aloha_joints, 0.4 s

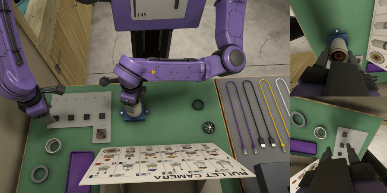R joints 157 32 -11 111 -22 -51 86, 440 -405 121, 0 0 -100, -93 -36 0, 50. L joints 66 -1 107 89 -66 -133 -158, 404 -110 99, 0 0 -100, 94 -34 0, 59. Torso joints 766. Base. Camera 746 -87 796, -46 3 -89, 6 100 0
[1.154, -0.024, 1.862, 1.546, -1.158, -2.317, -2.764, 0.62, 2.746, 0.552, -0.190, 1.943, -0.388, -0.887, 1.493, 0.53, 0.766, 0.000, 0.000, 0.000]

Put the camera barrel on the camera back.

[1.192, -0.014, 1.830, 1.546, -1.149, -2.267, -2.469, 0.73, 2.747, 0.552, -0.190, 1.942, -0.387, -0.888, 1.493, 0.53, 0.765, 0.000, 0.000, 0.000]
